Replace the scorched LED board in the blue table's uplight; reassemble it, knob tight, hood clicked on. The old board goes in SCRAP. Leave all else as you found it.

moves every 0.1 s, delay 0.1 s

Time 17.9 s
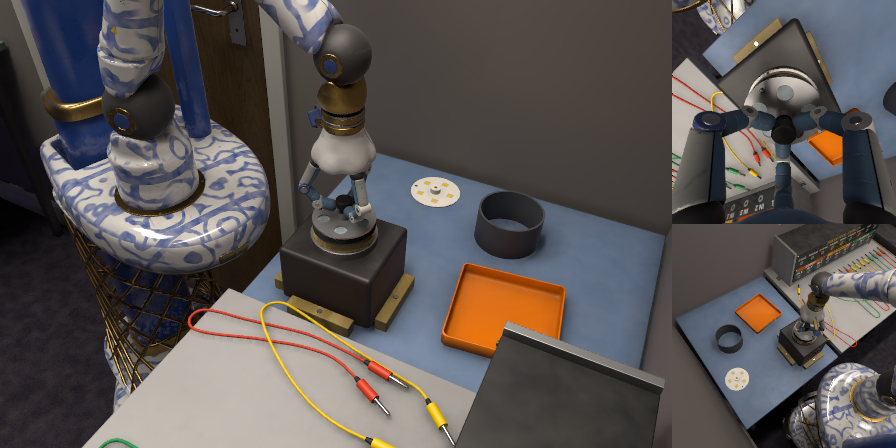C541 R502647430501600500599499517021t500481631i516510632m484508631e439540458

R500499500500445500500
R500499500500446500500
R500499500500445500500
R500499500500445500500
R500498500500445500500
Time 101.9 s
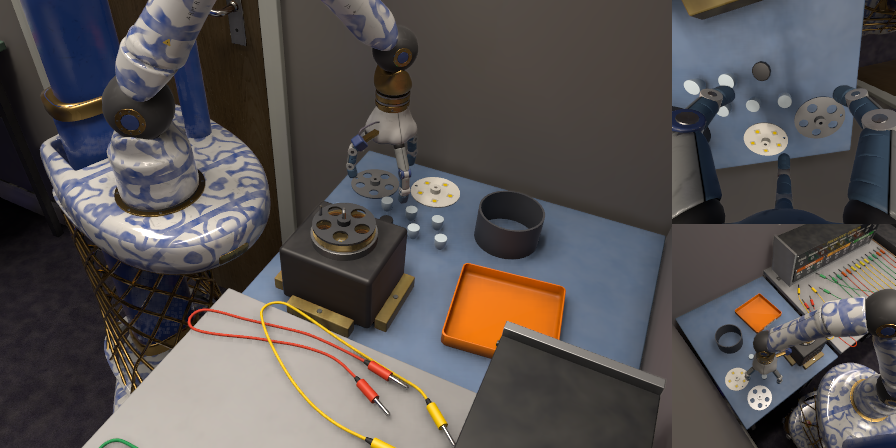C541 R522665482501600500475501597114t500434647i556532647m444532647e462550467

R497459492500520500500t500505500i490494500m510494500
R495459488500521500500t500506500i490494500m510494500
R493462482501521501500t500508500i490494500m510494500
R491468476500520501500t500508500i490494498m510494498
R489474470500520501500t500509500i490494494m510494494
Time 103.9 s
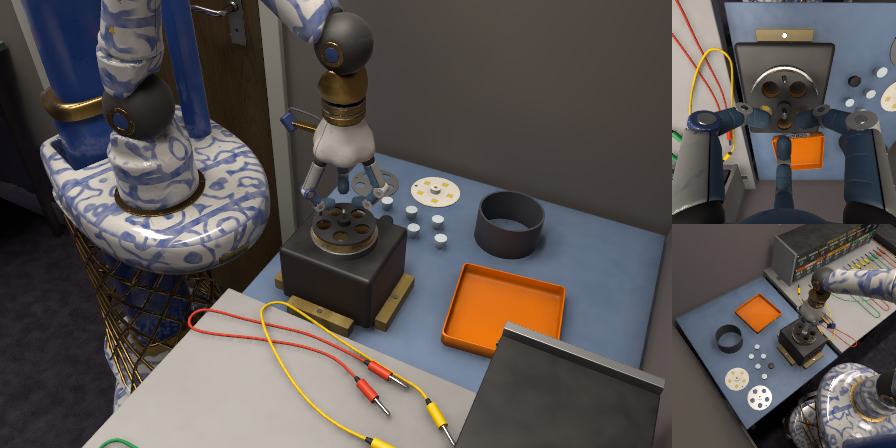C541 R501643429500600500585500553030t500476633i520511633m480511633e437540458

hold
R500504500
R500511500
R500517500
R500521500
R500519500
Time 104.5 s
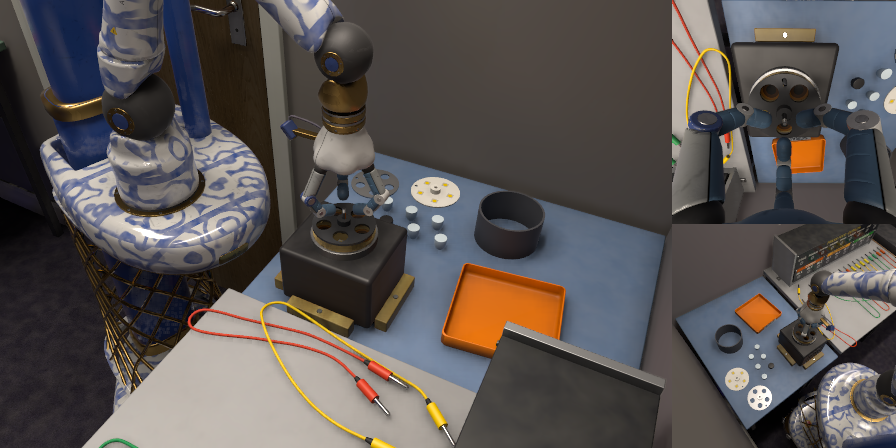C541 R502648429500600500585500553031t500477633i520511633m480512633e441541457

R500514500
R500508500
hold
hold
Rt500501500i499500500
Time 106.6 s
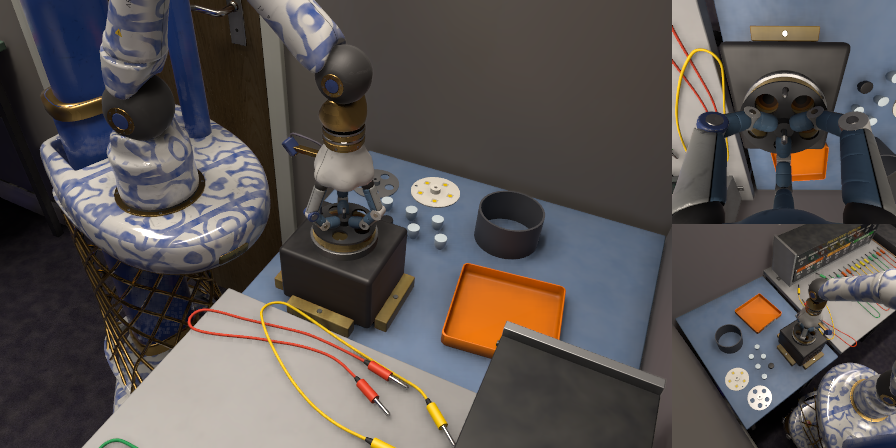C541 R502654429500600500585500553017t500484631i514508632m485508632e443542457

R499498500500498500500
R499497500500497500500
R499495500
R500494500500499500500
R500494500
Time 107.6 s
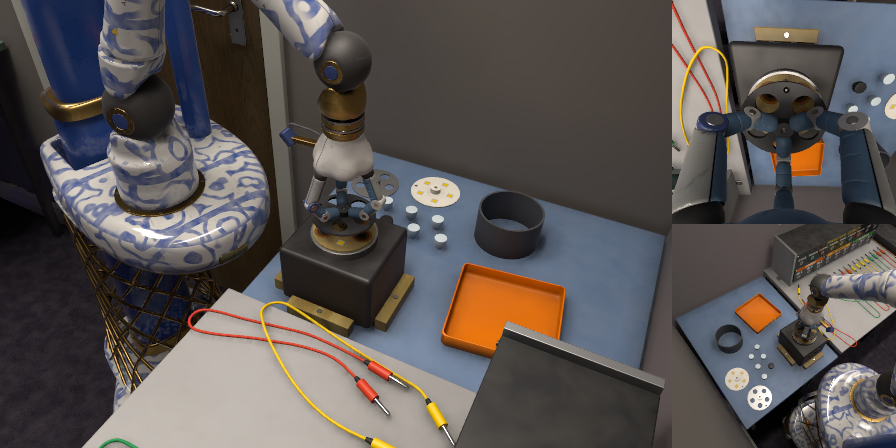C541 R501649430500600500583500556017t500484631i514508632m485508632e440541458

R500494500
R500494500
R500494500
R500495500
hold
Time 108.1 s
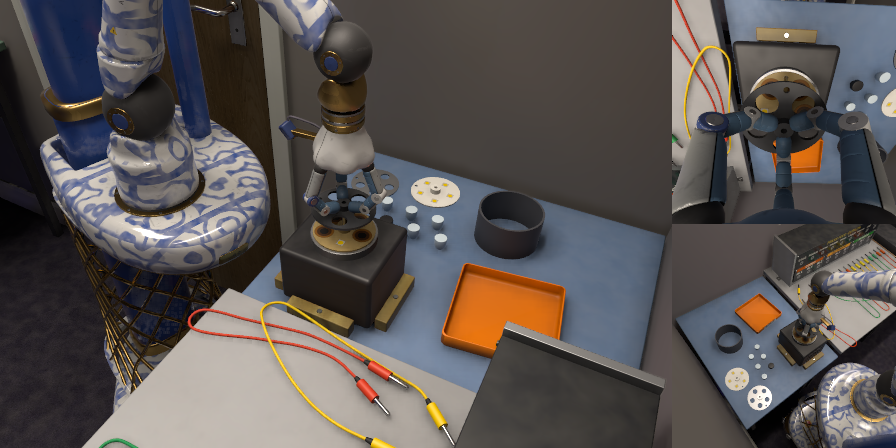C541 R501646430500600500583500556017t500484631i514508632m485508632e438540458

R500499500
Rt500503499i494496496m507497496
hold
R500497501
R500491505
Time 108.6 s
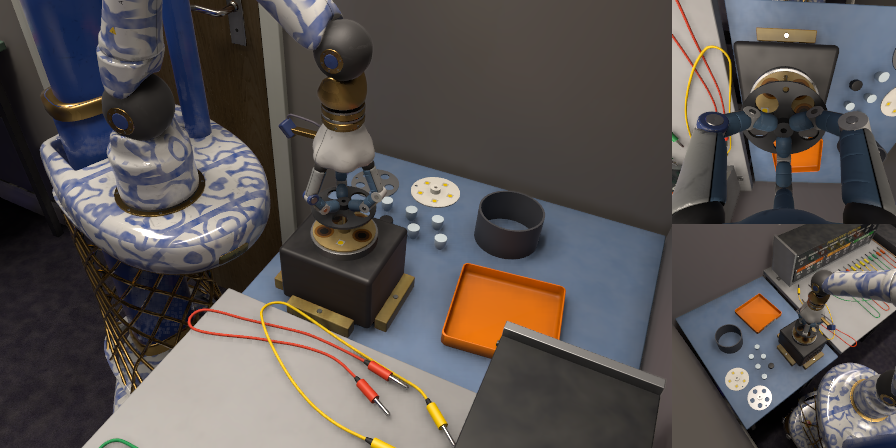C541 R501645430500600500583500556017t500483632i514507632m486508632e438540458

R501487515
R502488532
R503493545
R504497551
R503500551
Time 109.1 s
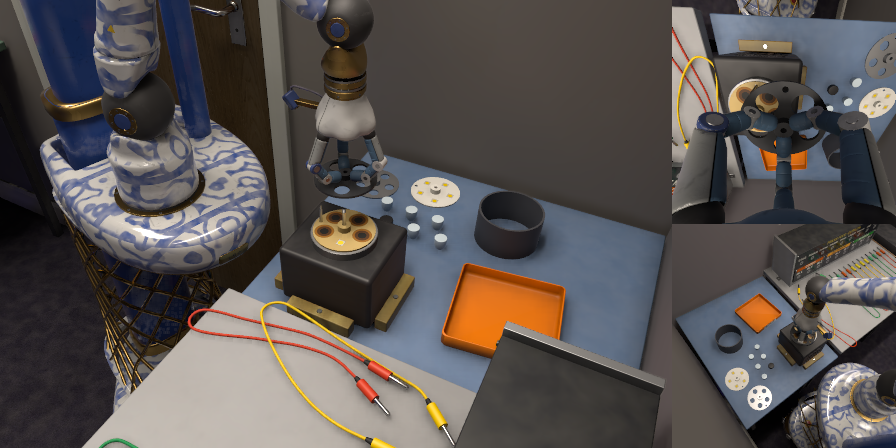C541 R502641447500600499583500556017t500483632i514507632m486508632e433539462

R503503551
R503509549
R503520545
R502531538
R501541529
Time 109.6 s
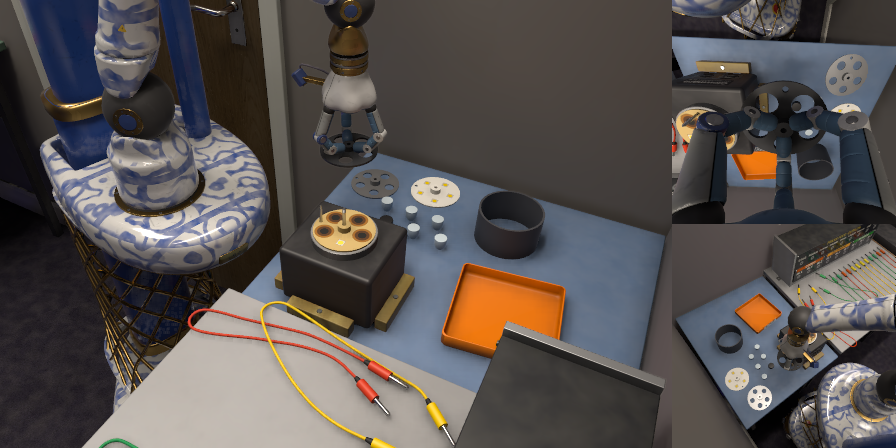C541 R504649472500600499583500556017t500483632i514507632m486508632e437540466

R501547519e532509507
R501550511
R500551506
R499551502
R499549500m505496496
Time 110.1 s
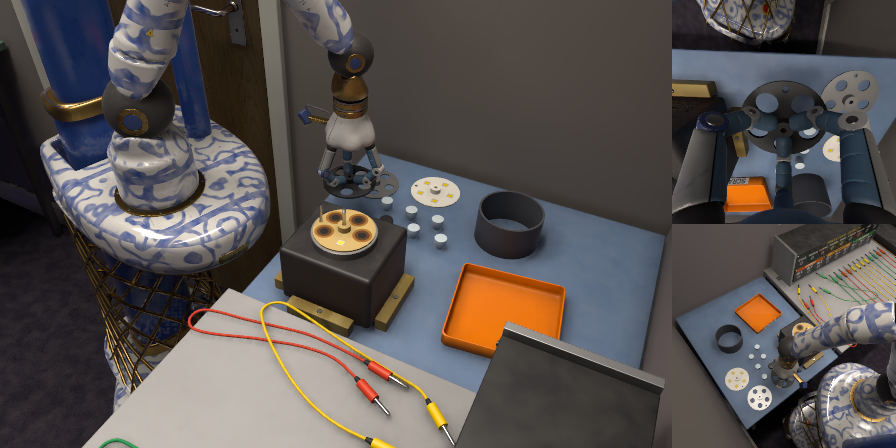C541 R504675478500600500583500556017t500483632i514507632m486508632e457547469

R500542499
R500531499
R499520499
R499511499
hold
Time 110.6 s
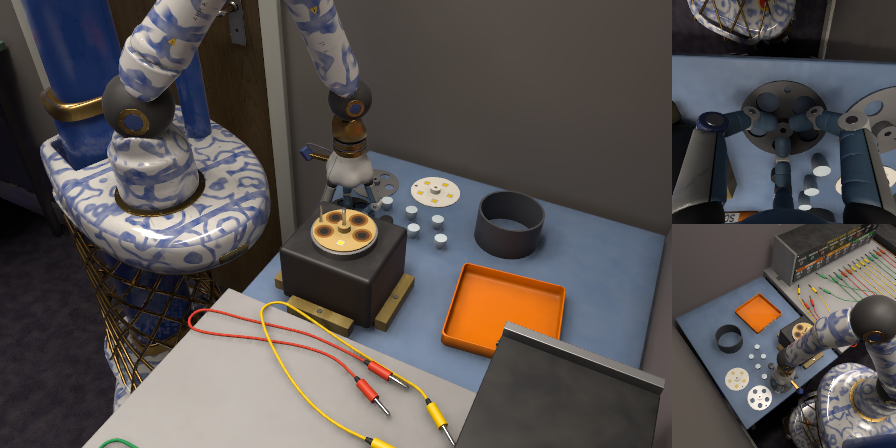C541 R504690478500600500583500556016t500484632i514507631m485507631e469554470

R500501500
hold
hold
R500500500i495496497m506498497
hold
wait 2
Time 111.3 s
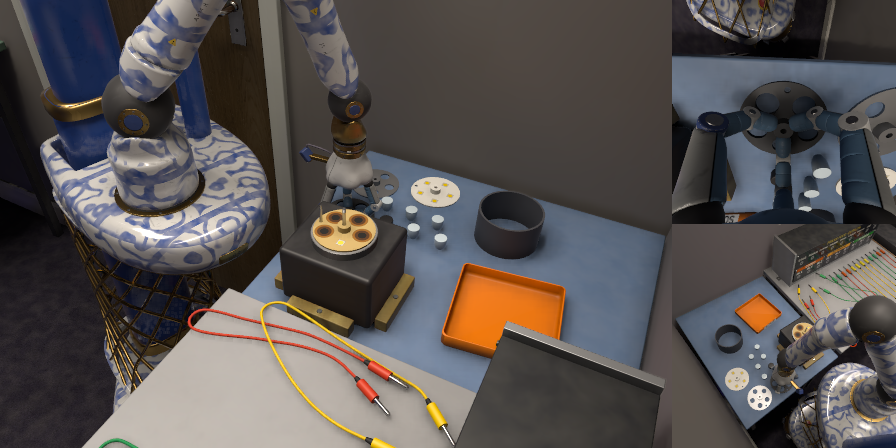C541 R504690478500600500583500556016t500484632i514507632m485508631e469554470

R500500500
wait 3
Ri496497498m505498498
Rt500501499i498499499m502499499
Rt500499500i501500500m499500500
Ri501501500m499501500
Rt500498500i502501500m499501500
Rt500497500i502501500m498501500
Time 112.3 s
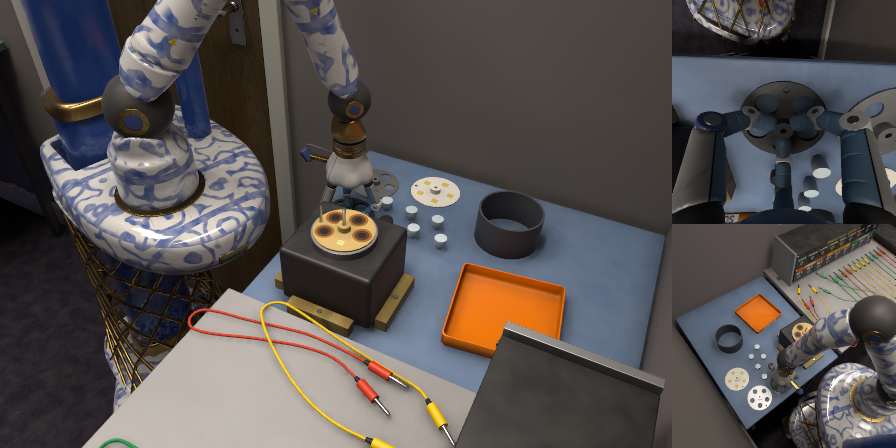C541 R504690478500600500583500556019t500482632i515508632m484508632e469554471

Rt500495500i505503500m496502500
Rt500494501i505504501m495503501
Rt500495501i506504501m495504501
Rt500496501i504503501m497503501
R500499500i503503501
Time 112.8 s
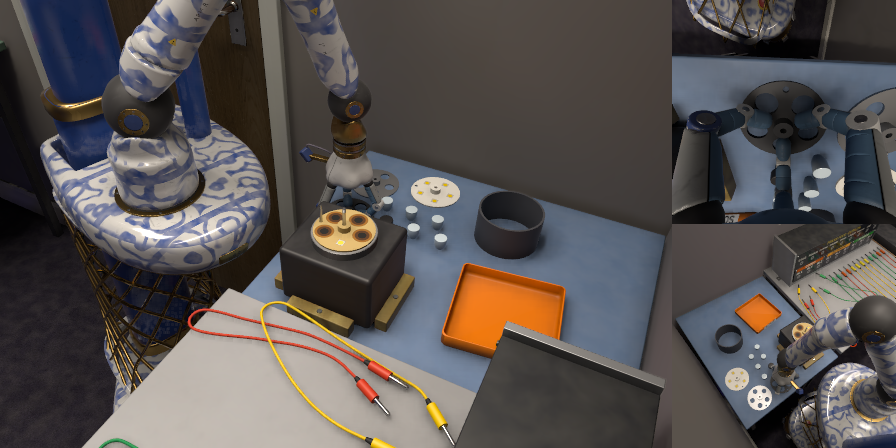C541 R504690478500600500583500556031t500476632i520511632m480511632e469554470

R500492499t500498501
R500482499t500501501i500500501m500500501
R500468500t500503499i498498499m502499499
R500456500t500502500i499499500m501499500
R500450499500501500500t500502499i498499499m502499499
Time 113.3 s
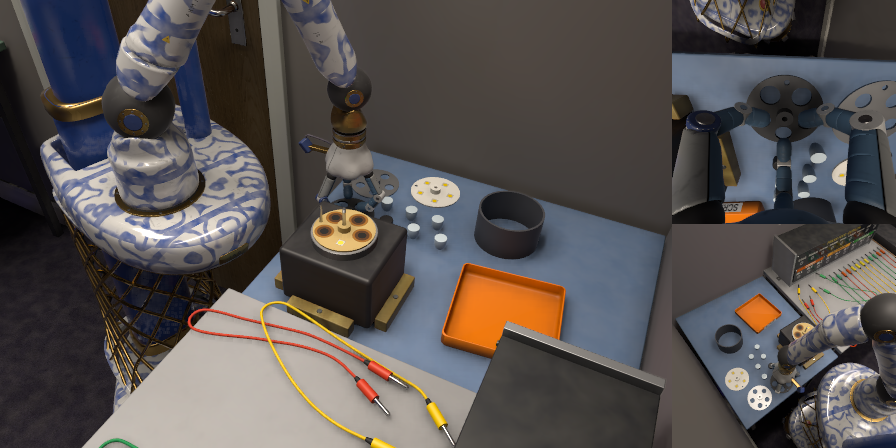C541 R504680478501600500583500556032t500476632i521512632m479512632e458548469

R500447497t500503499i496498498m504498498
R500448493t500500499i499499500m501500500
R500449487500501500500t500499501m499500501
R499453478
R499458469500501501500
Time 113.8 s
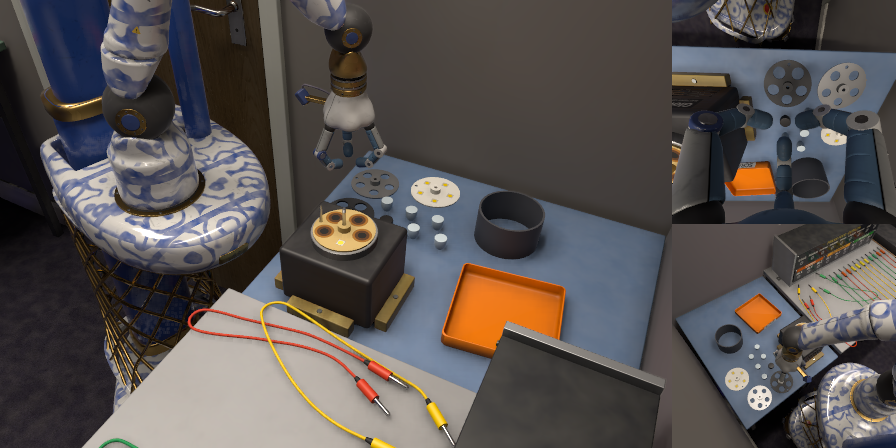C541 R504653474502600500584499555029t500477632i519511632m481511632e437540466

R498471460
R498482453
R497491448500501500500
R497496446
R497501447499501501500
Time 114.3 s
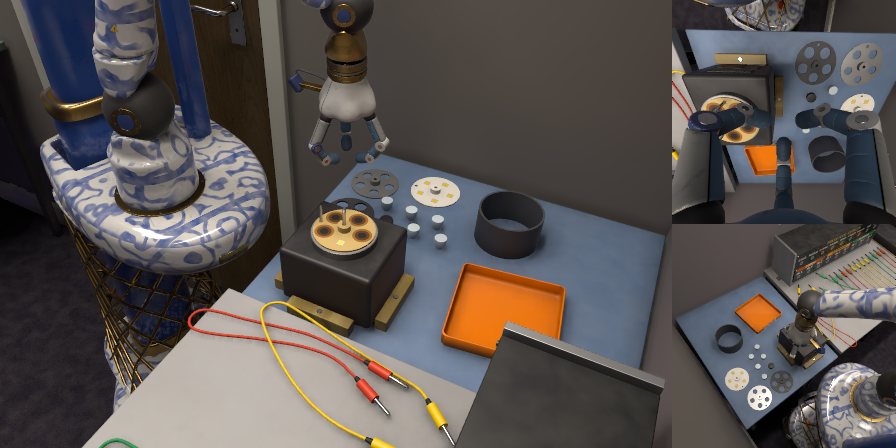C541 R503641451501600501585499553030t500476633i520511632m480511632e432539462

R497502449
R498504460499501500500
R498506473
R499505486
hold
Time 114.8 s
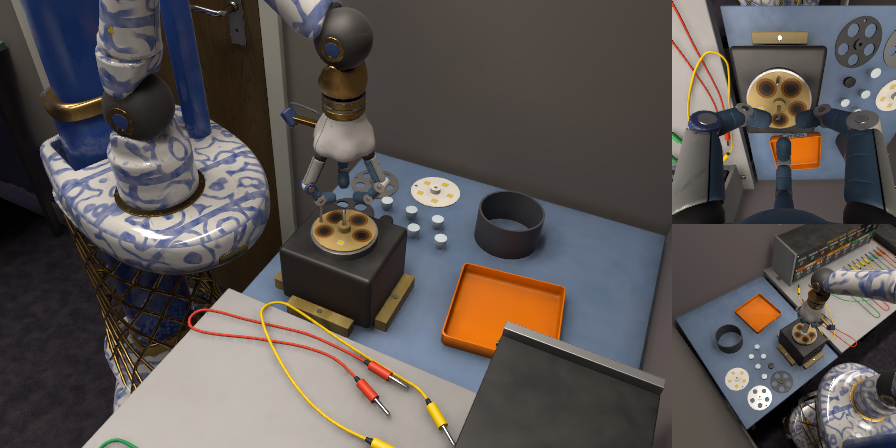C541 R501643430501600500585499552030t500476633i520511632m480511632e437540458

hold
hold
R500508501
R500518501
R500526500
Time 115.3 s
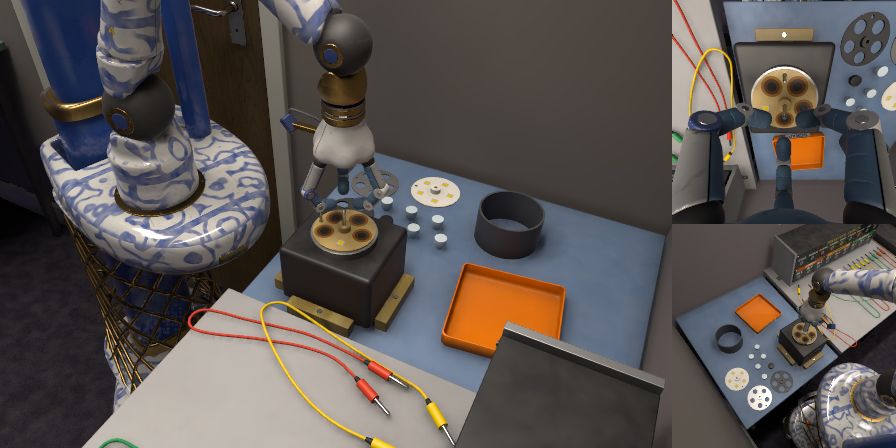C541 R501646430501600500585500552030t500476633i520511632m480511632e439541458

R500528500
R499523500
R499515500
R500507500
hold
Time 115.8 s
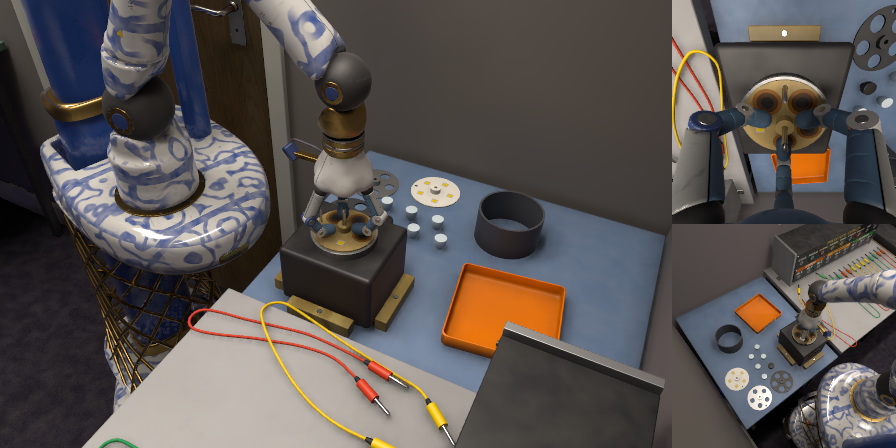C541 R501657430500600500585500552030t500476633i520511632m480511632e445542456

R500500500
hold
Rt500503499i498499500m502499500
Rt500506499i496498500m504498500
Rt500505500m504498500
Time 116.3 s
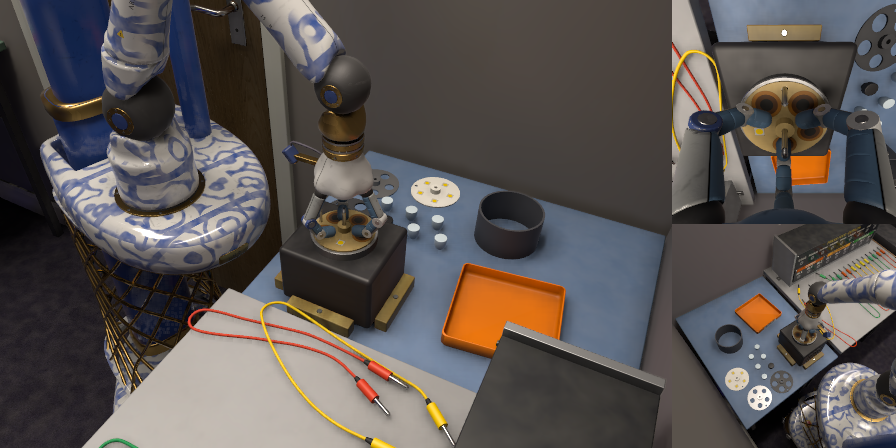C541 R501657429501600500585500552028t500478633i519511632m481511633e444542456

Rt500504500i496498500m504498500
Rt500503500i496498500m504498500
Rt500503500i496498500m504498500
Rt500501500i501500500m500500499
Rt500500499i498499498m503499498
Rt500502497i495497496m506497496
Rt500504497i492496495m508496495
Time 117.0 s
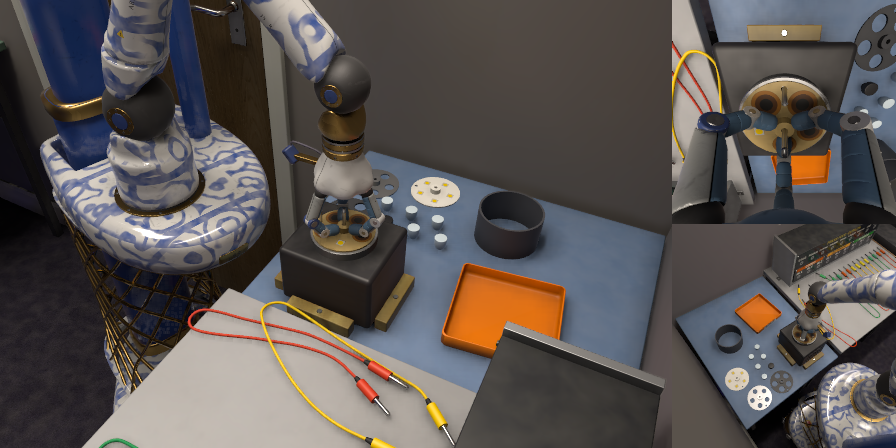C541 R501657429501600500585500552019t500483632i515509632m485509632e444542456

Rm507496496
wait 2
R500499500i494497497
R500497500
R499496500
R499495500
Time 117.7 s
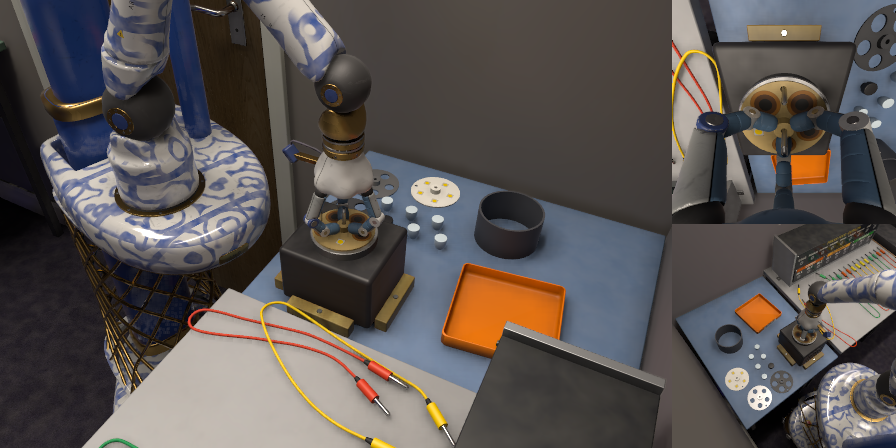C541 R501656430501600500585500552017t500484632i514508632m486508632e444542456

R500494500
R500493500
R499493500
R500494500
R500494500
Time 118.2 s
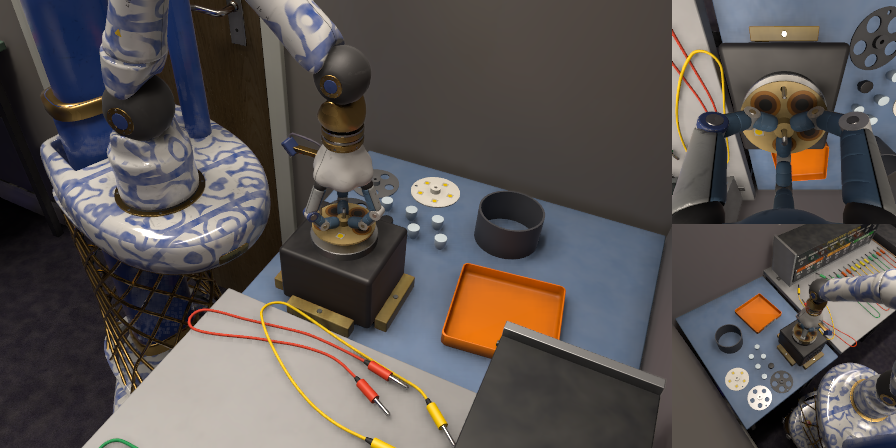C541 R501653430501600500585500552017t500484632i514508632m486508632e442542456

R500494500
R499494500
R500494500
R500494500
R500494500
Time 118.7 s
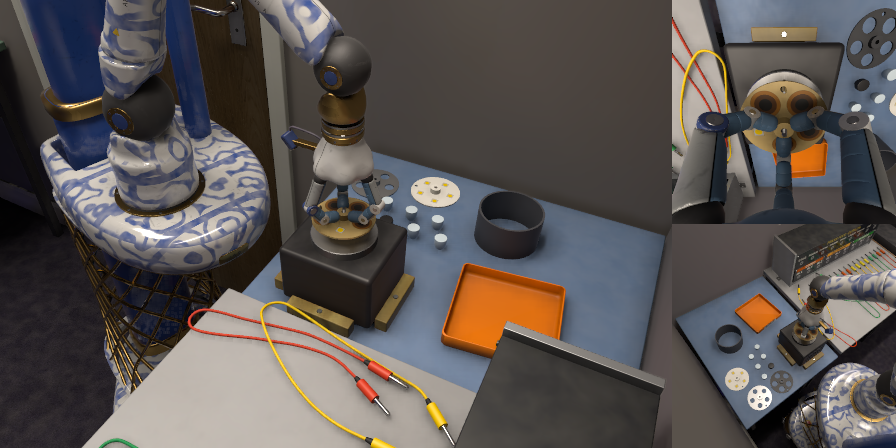C541 R501650430501600500585500552017t500484632i514508632m486508632e440541457

R500494500
R500494500
R500493500
R500493500
R499494500
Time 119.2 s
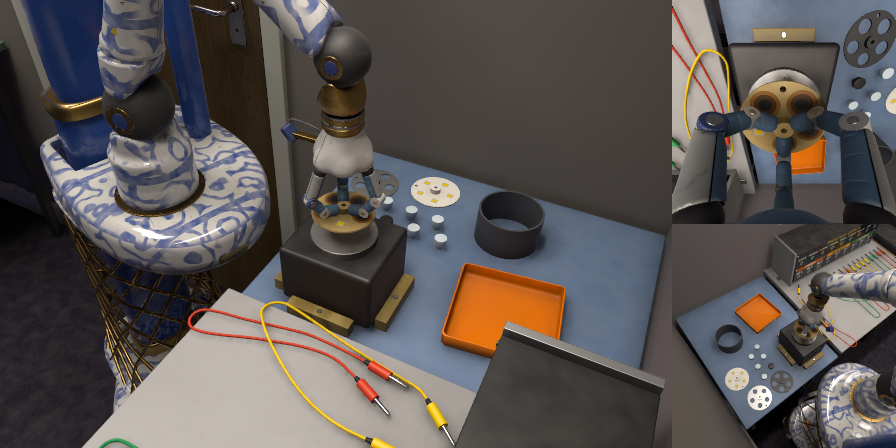C541 R501647430501600500585500552017t500484632i514508632m486508632e439541458

R499494500
R500496500
R500498500
hold
hold
R505492498
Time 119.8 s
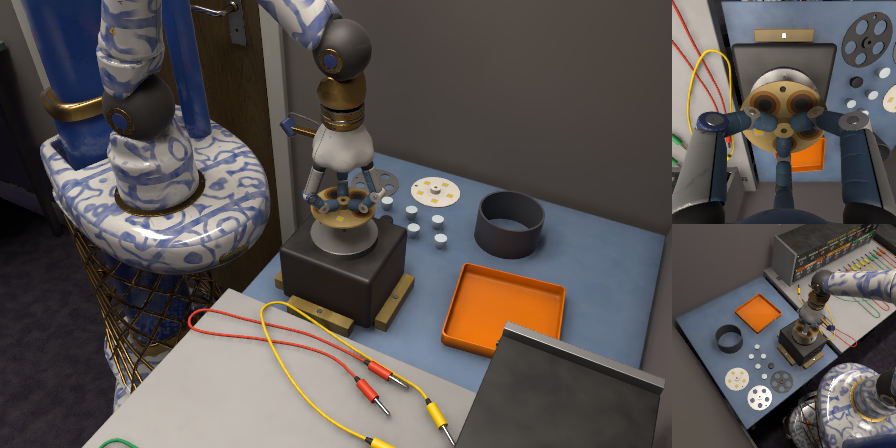C541 R501645430501600500585500552017t500484632i514508632m486508632e438540458

R513486496
R528487492
R543493488e534511493
R551497485
R553499485
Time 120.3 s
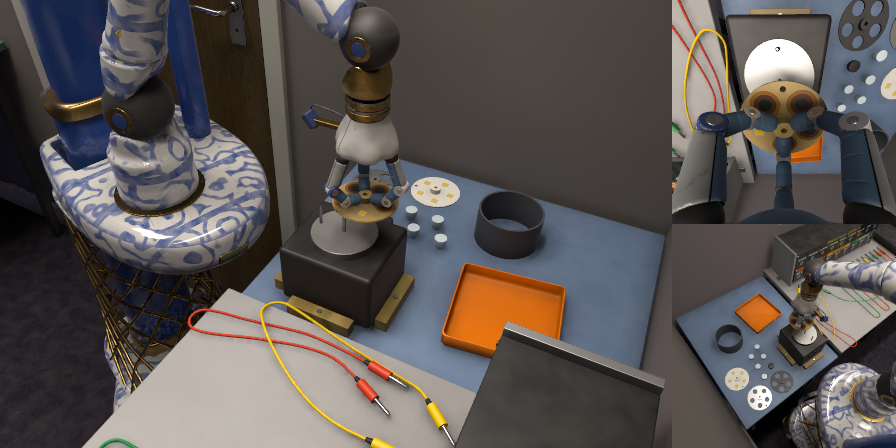C541 R515640426500600500585500552017t500484632i514508632m486508632e450545455

R552500485
R553501485
R554501485
R552502485
R550509485
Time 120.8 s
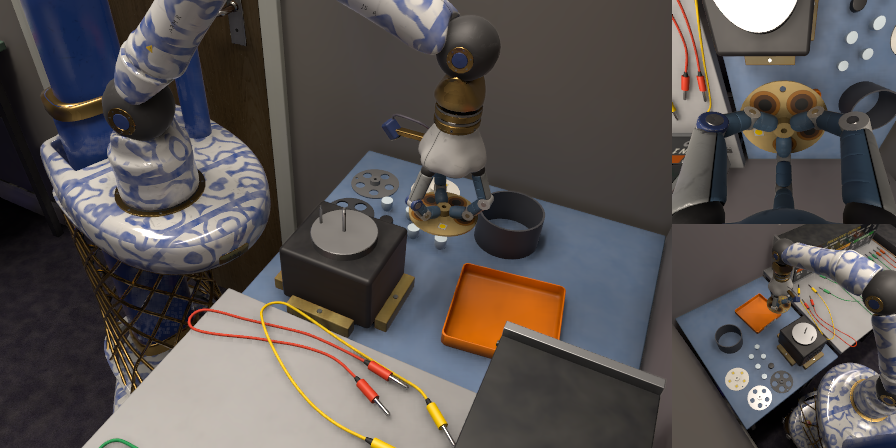C541 R543640418500600500585500552017t500484632i514508632m486508632e473560448

R547520486
R536534490
R524545493i493496496
R513551496
R506554498
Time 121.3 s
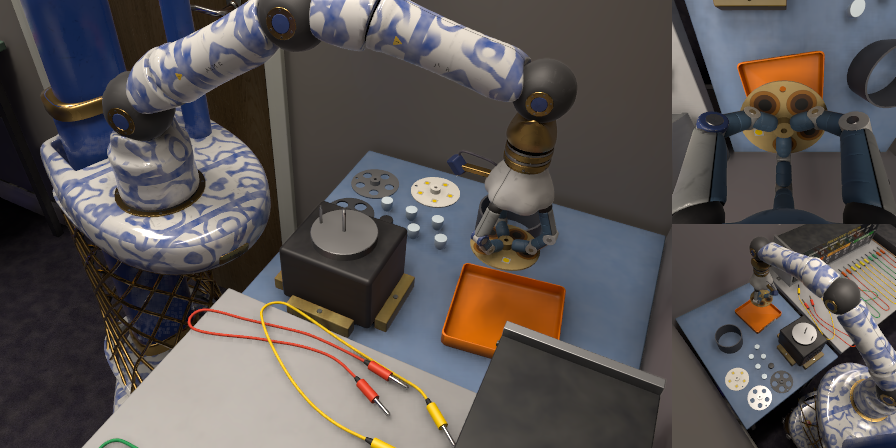C541 R562656413500600500585500552016t500484632i514508632m486508632e488581442

R502555499
R500553500
R499546500
R499538500
R499525500
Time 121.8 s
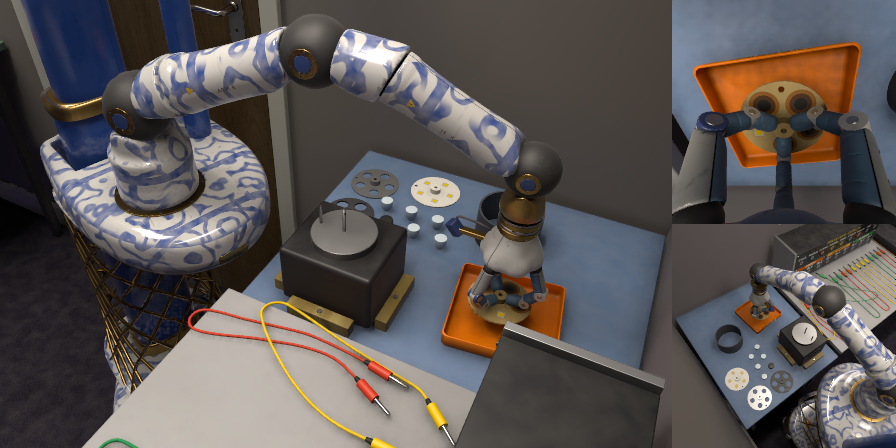C541 R563683412500600500585500552016t500484632i514507632m486508632e493591440

R500514500
R500506500
hold
hold
R500500500
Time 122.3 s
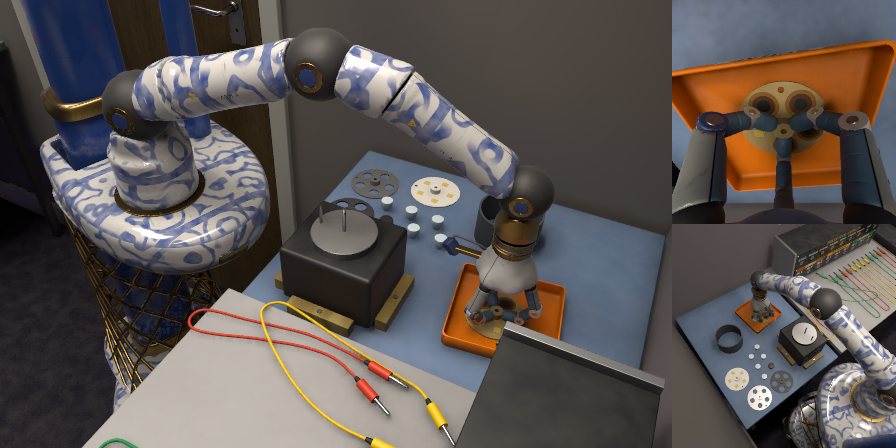C541 R563689412501600500585499552016t500484631i514507632m486508632e493593439

hold
hold
hold
R500500500
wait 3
Ri494498496m505496496
Rt500501499i497499498m503498498
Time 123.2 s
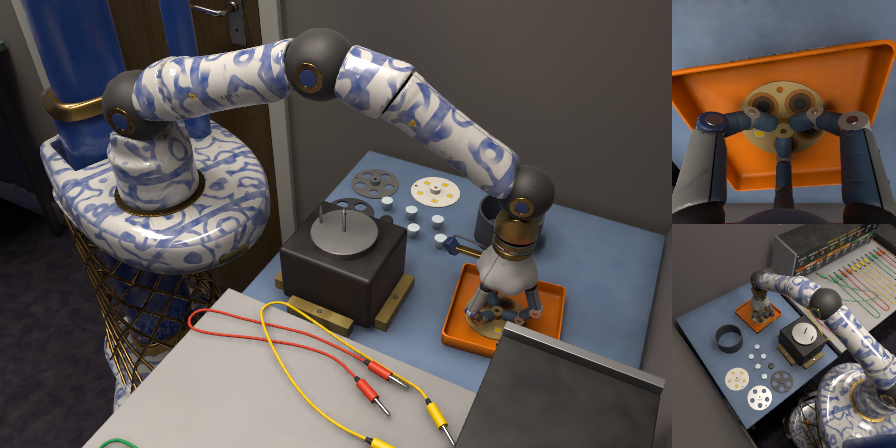C541 R563688412501600500585499552016t500484632i514507632m486508632e493593439

Rt500499500i500499500m501500500
Ri501500500m499501500
Rt500499500i501501500
Rt500498500i502502500m498501500
Rt500496500i503502500m497502500
Rt500495500i504503500m495503500
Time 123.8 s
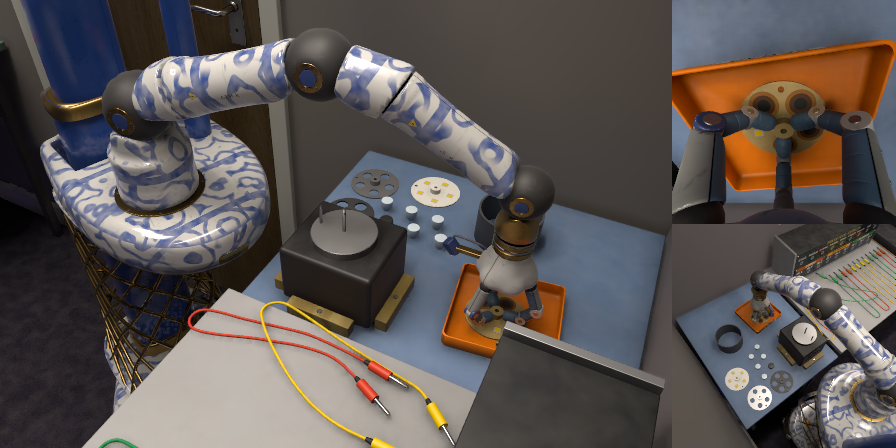C541 R563689412501600500585499552021t500481632i516508632m484509632e493593439

Ri503503501m495503501
Rt500498501m497502501
hold
R500494500i501501501
R499485500i502501501
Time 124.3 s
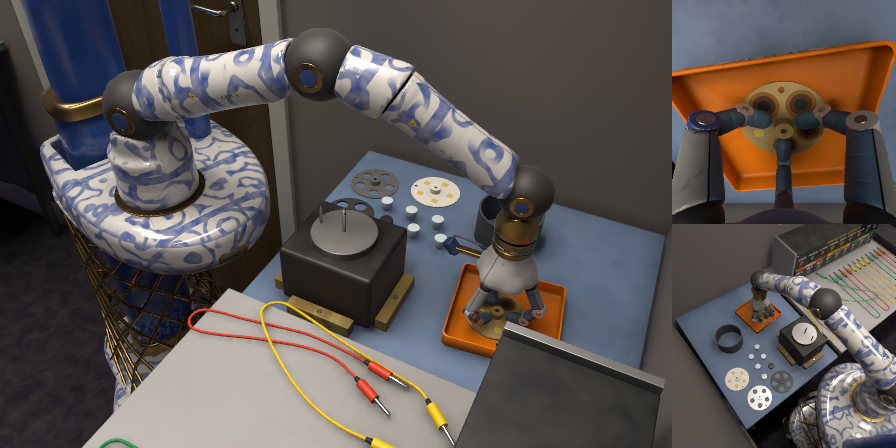C541 R563688412501600500585499552030t500477632i519511632m480511632e493593439

R499471502i501500500
R499458505
R498455514
R496461527
R494473540
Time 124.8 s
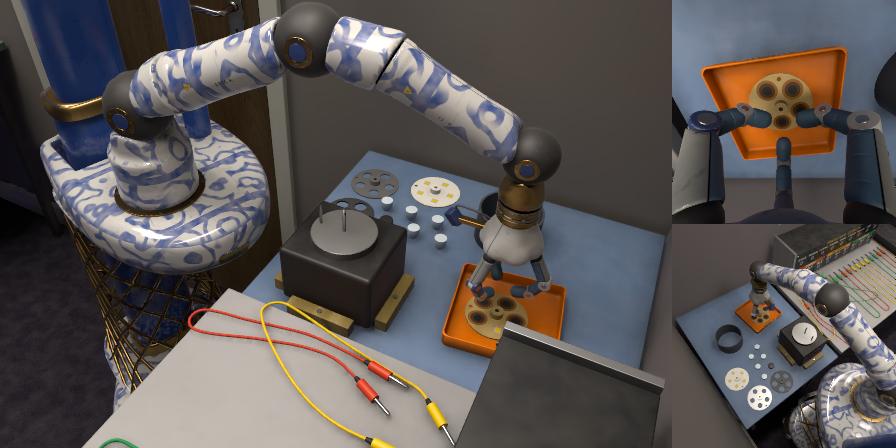C541 R562671416501600500585499552031t500476633i520511633m480512633e489580444

R492486548
R491496551
R491500553
R491500554
R492499553
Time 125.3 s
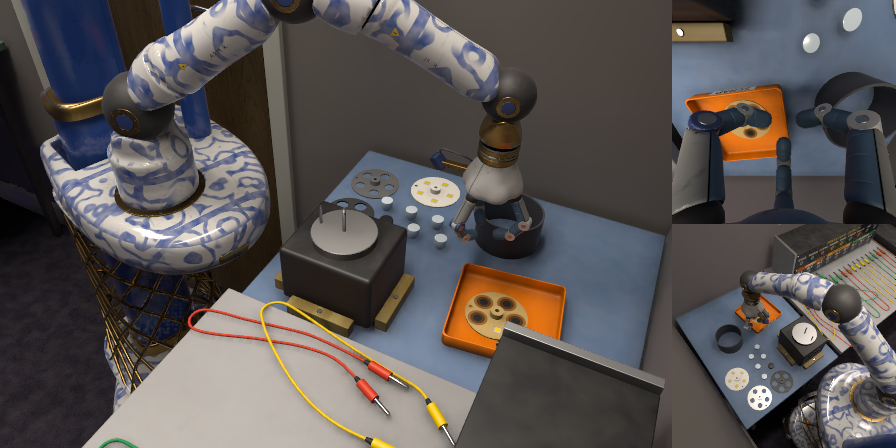C541 R558666443501600500585499552031t500476633i520511633m480512633e484569457

R492499553
R491500553
R491500552
R491500552
R491502553e495498528
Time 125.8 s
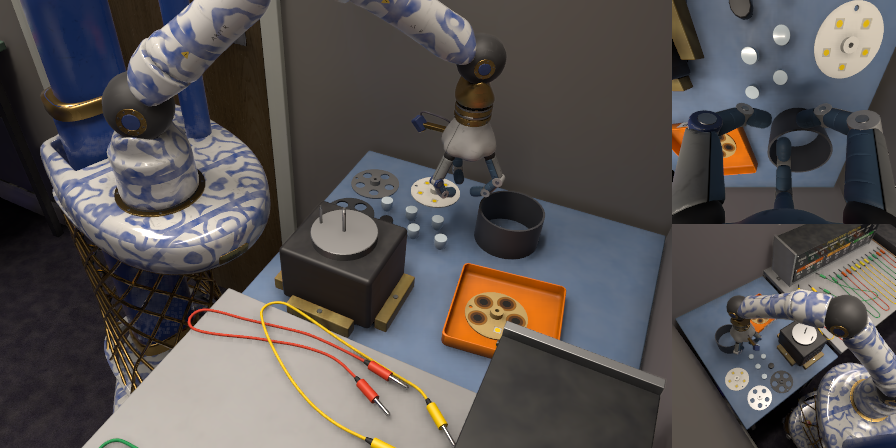C541 R553666471501600500585499552031t500476633i520511633m480512633e480565470

R492505552e497500527
R493516545500500500500
R494530534
R496535521
R498530510
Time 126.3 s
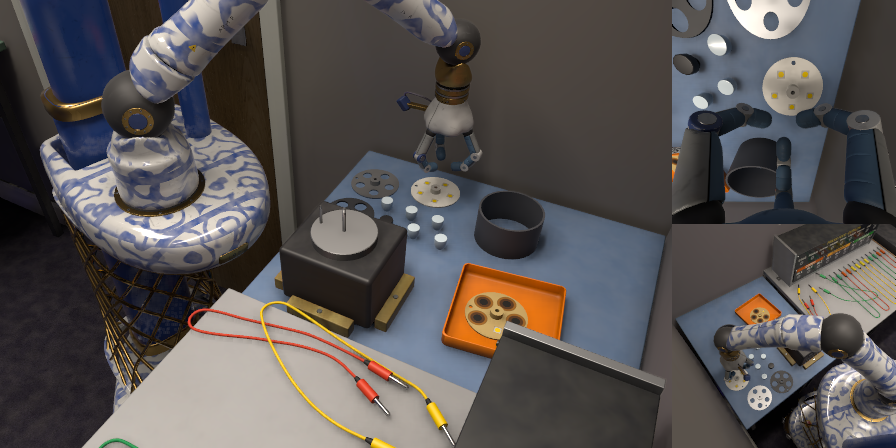C541 R549675494500600500585500552031t500476633i520511633m480512633e482569481

R499519502
R500508500
hold
hold
hold
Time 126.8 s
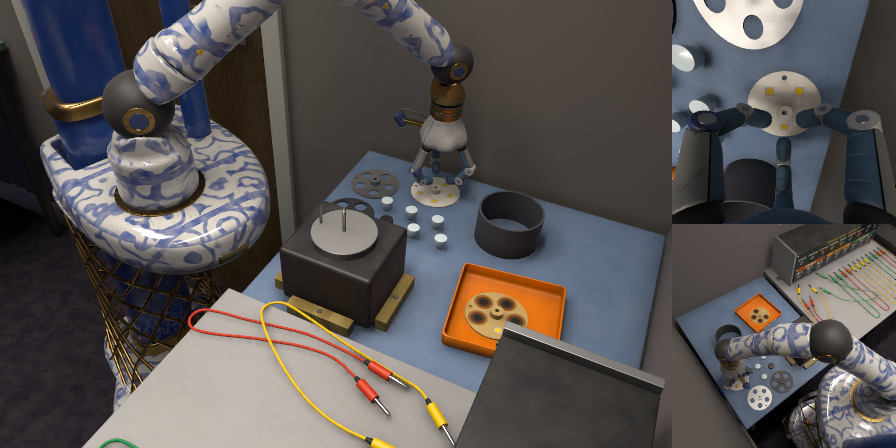C541 R549681495501600500585499552031t500476633i520511633m480512633e484571482

hold
R499509500
R498518501
R498520501
R499515500
R499508500
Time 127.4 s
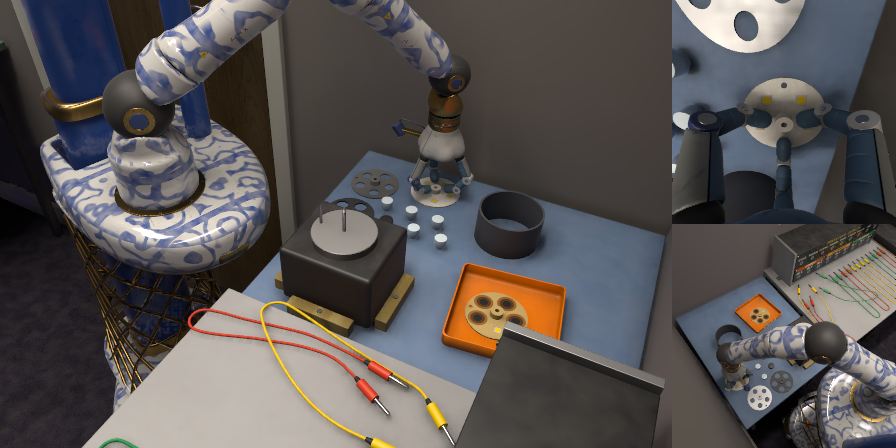C541 R548689496501600500585499552031t500476633i520511633m480512633e486575482

hold
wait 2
Rt500503500i497499500m503499500
Rt500505500i496498500m504498500
Rt500505500i496498500m504498500
Rt500504500i496497500m504497500
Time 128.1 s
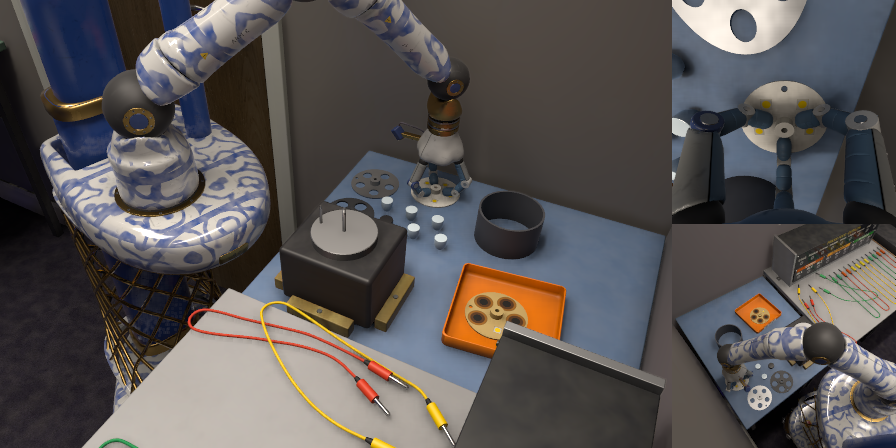C541 R548689496501600500585499552025t500480633i518510633m482510633e487575482

Rt500503500i496497500m504497500
Rt500504500i496498500m504497500
Rt500499499i499500499m501500499
Rt500501498i497498497m503499497
Rt500503497i494497495m506497495
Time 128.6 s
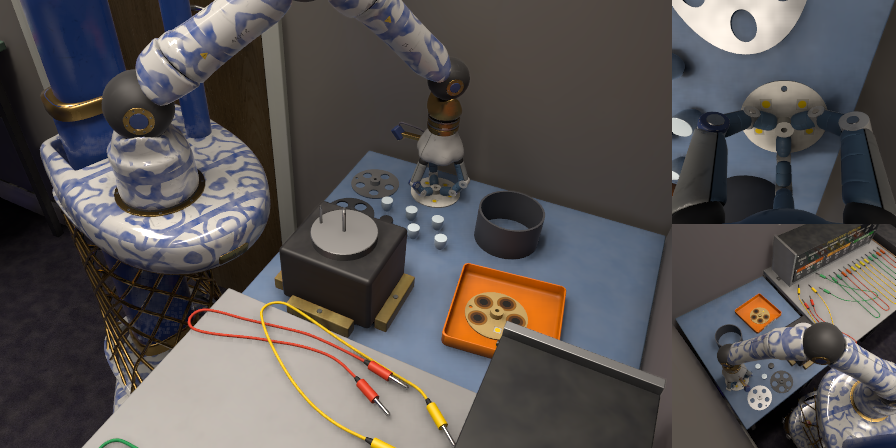C541 R548689496501600500585499552019t500482632i515508633m485508633e487575482

Rt500505497i493496495m507496495
Ri493497496
Rm506497497
Ri494497497
hold
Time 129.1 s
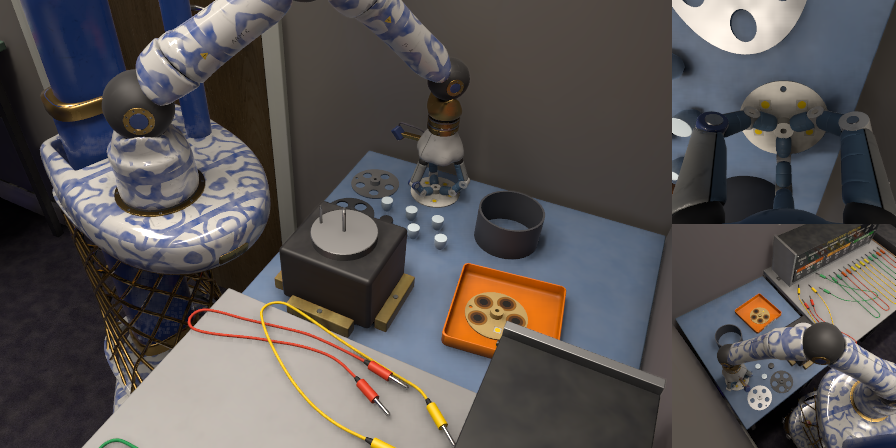C541 R548689496501600500585499552017t500483632i514508631m486508632e487575482

hold
R500489500
R500476500
R500461500
R500451499
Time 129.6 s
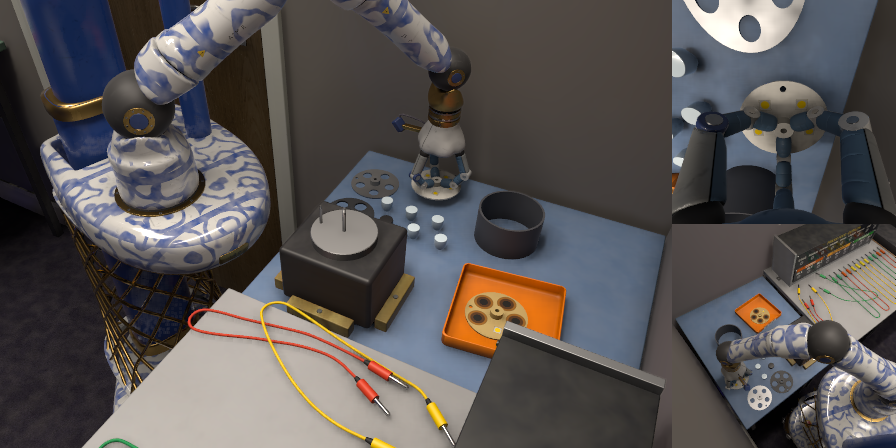C541 R548680496501600500585499552017t500483632i514508632m486508632e483570481

R498446497
R496445494
R491446488
R486450481
R480458472
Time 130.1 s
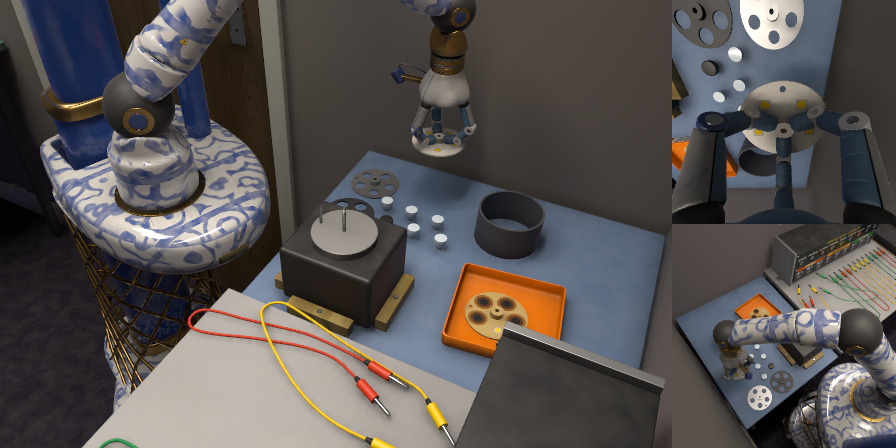C541 R544652491501600500585499552017t500483632i514508632m486508632e471557476

R475466465
R471478459e469480486
R469487456e471483487
R467494454
R466498453
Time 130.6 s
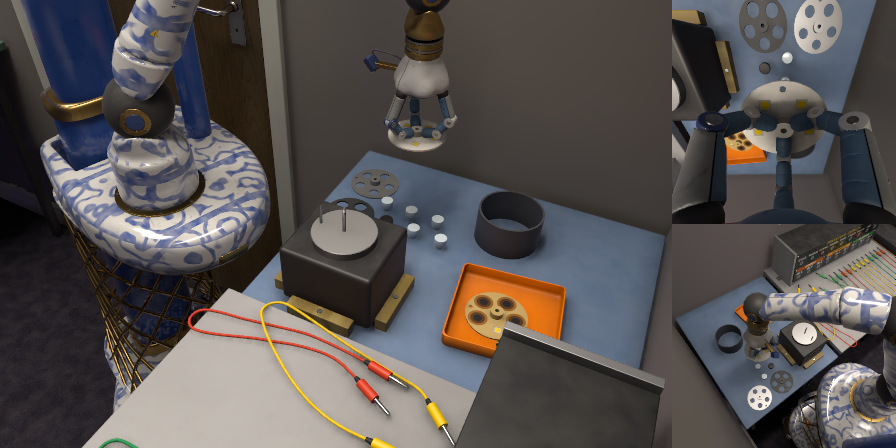C541 R530641469502600500585499552017t500483632i514508632m486508632e454546468

R466500454
R467500454
R467500454
R467500454
R467501455
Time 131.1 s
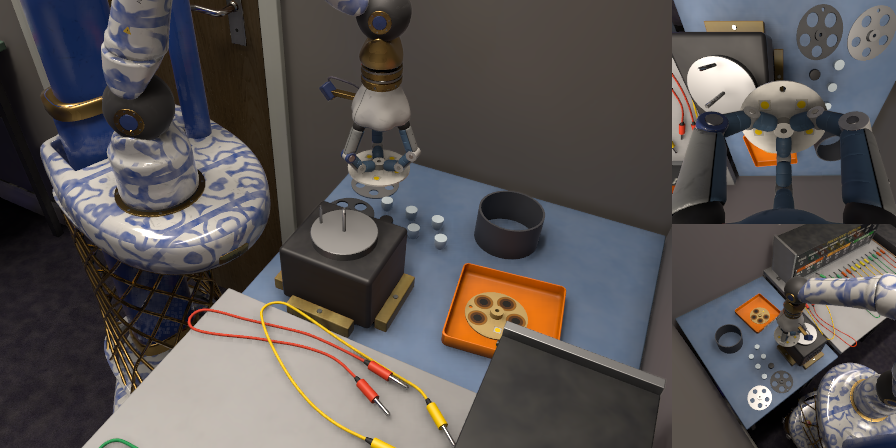C541 R512641445501600500585499552017t500483632i514508632m486508632e441541462

R469503457
R477506467
R485510479
R492507490
hold
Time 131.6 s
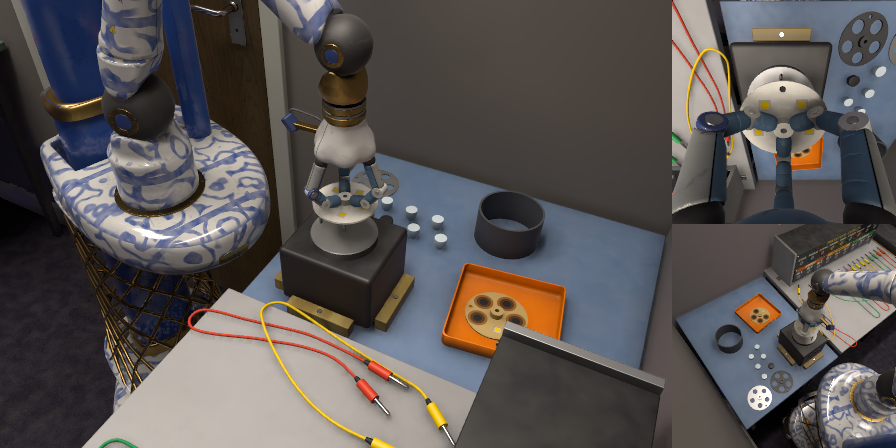C541 R501645430501600500585499552017t500483632i514508632m486508632e438540459

R500500500
Ri494496496m506496496
hold
hold
R500500500500501500500
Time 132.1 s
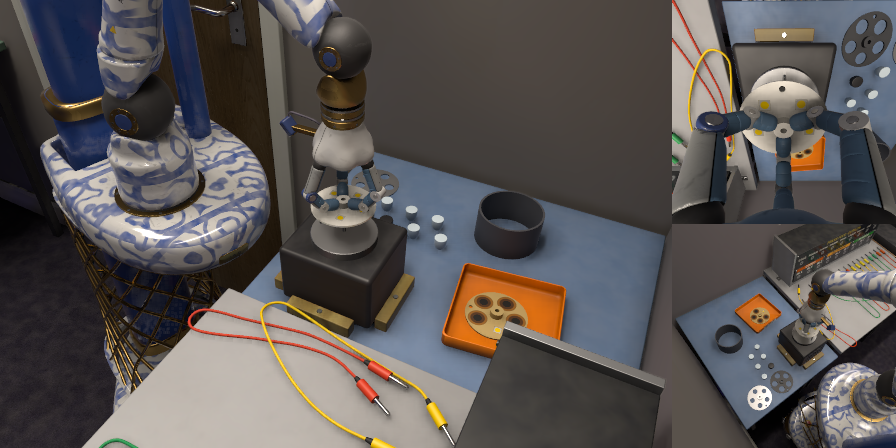C541 R501645430501600499585500552017t500483632i514507632m486507632e438540459

R501501500500502500500
R501502500
R500504500
R499505500
R500505500
